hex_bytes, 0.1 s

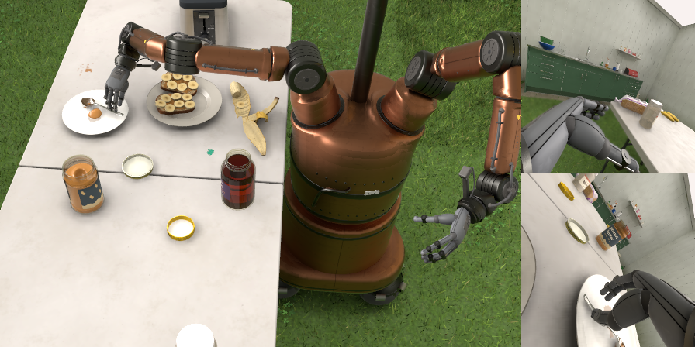R -395 1356 1460, -18 96 -22, -34 -27 -90, 23, tips 13 21 104, 20 57 105, 6 57 105, -8 34 55. L 394 1162 850, -94 35 -2, 0 5 100, 81, tips 13 10 103, 18 -89 104, 3 -89 105, -11 -90 102. Camera 1399, 2 75 66, 100 -3 0

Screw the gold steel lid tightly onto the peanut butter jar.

81184576F800800800B5B800800800800800800800800800800800800800800800800800800000800800800800800800800800800800800800
